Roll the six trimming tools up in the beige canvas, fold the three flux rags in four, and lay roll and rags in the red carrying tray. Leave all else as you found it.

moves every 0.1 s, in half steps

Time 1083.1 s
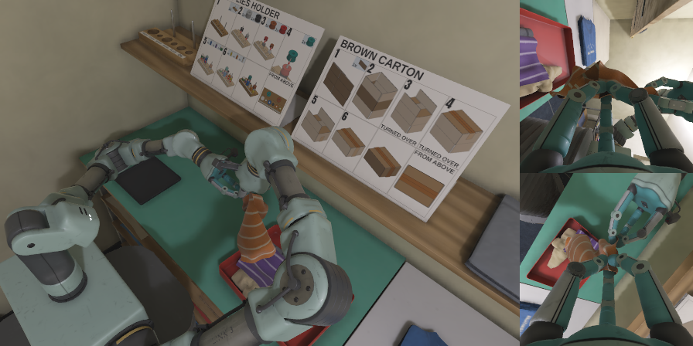C546 R504663395485592536558479579001t500495648i507506646m493509648e526616305 L501683410577520439544415528000t500507648i505497648m491495649e391698454

L503496495
L503496495
L503496495
L503496495
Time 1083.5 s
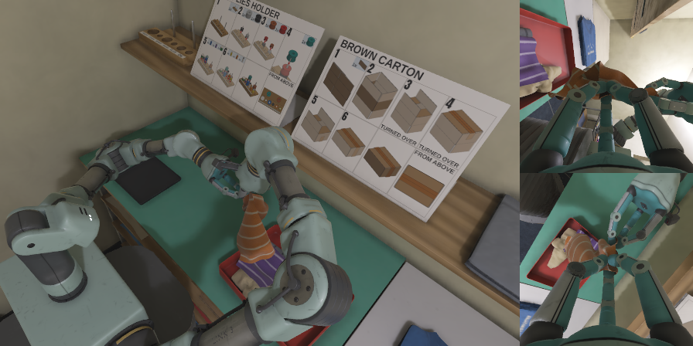C546 R504663395485592536558479579001t500495648i507506646m493509648e526616305 L501683410577520439544415528000t500507648i505497648m491495649e392698454

L504496493
hold
L502496492
L502496492
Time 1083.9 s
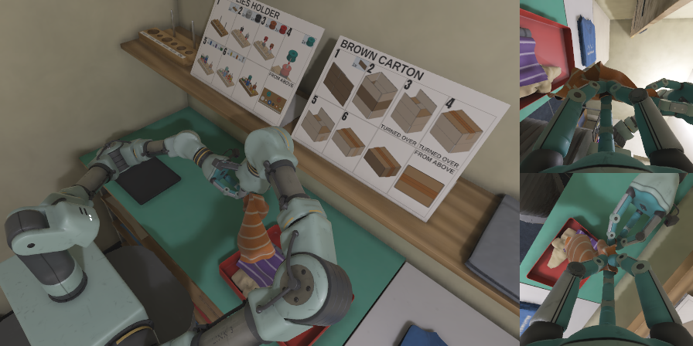C546 R504663395485592536558479579001t500495648i507506646m493509648e526616305 L502683409577520439544415528000t500507648i505497648m491495649e392698454

L504496493
hold
L503496495
L503496495
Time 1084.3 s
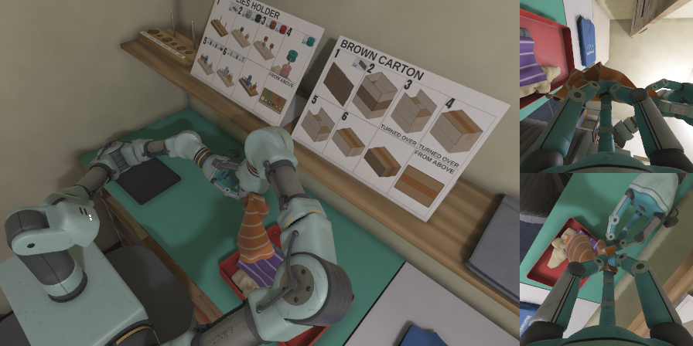C546 R504663395485592536558479579001t500495648i507506646m493509648e526616305 L503683409577520439544415528000t500507648i505497648m491495649e393698454

L504496493
hold
L501498494
L501498494
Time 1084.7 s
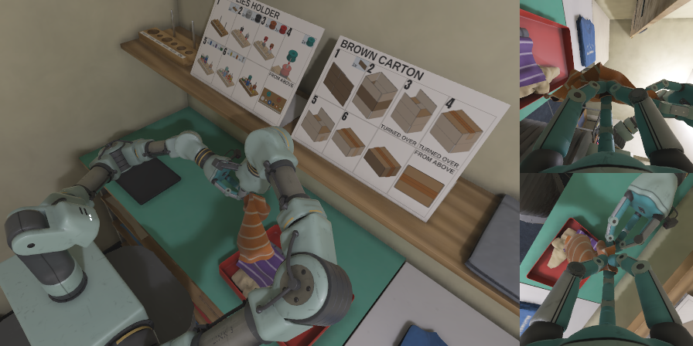C546 R504663395485592536558479579001t500495648i507506646m493509648e526616305 L503682408577520439544415528000t500507648i505497648m491495649e394698454

L501498494
L501496494
L501496494
hold
